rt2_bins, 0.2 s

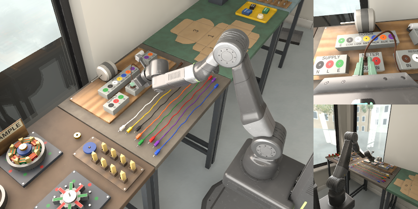R 720 49 894, 71 0 -70, 0 -100 1, 11. Base. Camera -49 845 1839, 44 -55 -71, -80 -60 -3

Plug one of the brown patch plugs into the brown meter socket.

0 128 127 124 128 128 128 255 128 128 128
